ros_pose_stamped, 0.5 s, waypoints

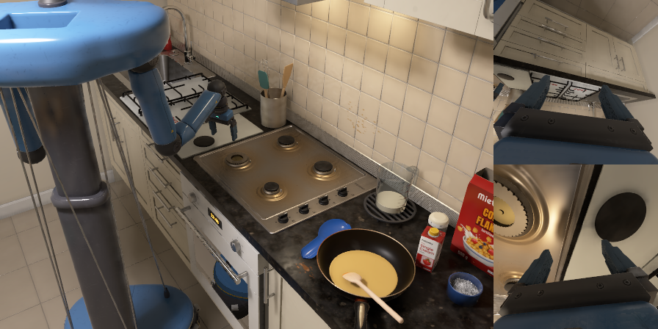R 407 -457 60, 12 -9 -99, 55 84 -1, 94. L 464 224 198, 45 -42 -79, 73 68 5, 94. Base. Camera -1376 -499 1066, 84 -2 -55, -4 -100 -2
right_pose: {position: {x: 0.4071, y: -0.4570, z: 0.0603}, orientation: {x: 0.285, y: 0.956, z: -0.025, w: 0.069}}
right_gripper: {position: 0.0940}
left_pose: {position: {x: 0.4636, y: 0.2239, z: 0.1982}, orientation: {x: 0.387, y: 0.863, z: -0.107, w: 0.307}}
left_gripper: {position: 0.0940}
base: {forward: 0.0000, left: 0.0000, turn_left: 0.000}

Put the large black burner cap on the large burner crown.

right_pose: {position: {x: 0.4536, y: -0.3749, z: 0.0587}, orientation: {x: 0.204, y: 0.976, z: -0.015, w: 0.069}}
left_pose: {position: {x: 0.4636, y: 0.2237, z: 0.1983}, orientation: {x: 0.387, y: 0.863, z: -0.107, w: 0.308}}
base: {forward: 0.0001, left: -0.0002, turn_left: 0.000}
